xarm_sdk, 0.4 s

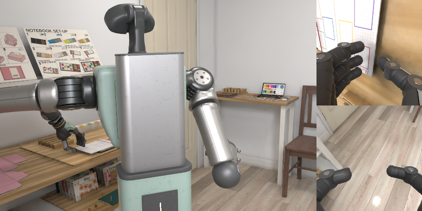R 387 -500 728, 78 -35 -53, -41 -91 0, 48, tips 0 -34 129, 23 103 129, 0 32 131, -23 100 131. L 486 218 839, 30 -47 -83, -47 69 -55, 21, tips 0 21 145, 23 -16 146, 0 -17 146, -23 -18 146. Base. Camera -1006 245 1300, 94 -28 -19, -29 -96 -3
right.set_servo_cartesian([386.7, -500.4, 728.0, -179.5, -58.3, -24.8])
right.set_gripper_position(322)
right.move_thumb(0.0, -33.9, 129.0)
right.move_index(23.0, 102.8, 128.9)
right.move_middle(0.0, 31.6, 130.8)
right.move_ring(-23.0, 100.4, 131.2)
left.set_servo_cartesian([485.9, 218.4, 838.7, -146.3, -1.0, -146.3])
left.set_gripper_position(140)
left.move_thumb(0.0, 21.0, 145.1)
left.move_index(23.0, -16.2, 146.1)
left.move_middle(0.0, -17.4, 146.1)
left.move_ring(-23.0, -17.9, 145.8)
base.move(0.0, 0.0, 0.0)

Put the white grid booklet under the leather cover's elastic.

right.set_servo_cartesian([386.2, -500.0, 728.5, -179.5, -58.3, -24.8])
right.set_gripper_position(324)
right.move_thumb(0.0, -34.0, 129.5)
right.move_index(23.0, 102.7, 129.0)
right.move_middle(0.0, 32.5, 130.2)
right.move_ring(-23.0, 103.4, 128.2)
left.set_servo_cartesian([467.6, 224.3, 842.7, -138.8, -1.3, -154.8])
left.set_gripper_position(151)
left.move_thumb(0.0, 20.6, 144.9)
left.move_index(23.0, -18.8, 146.1)
left.move_middle(0.0, -19.4, 146.1)
left.move_ring(-23.0, -18.7, 146.8)
base.move(0.1, -0.1, 0.0)
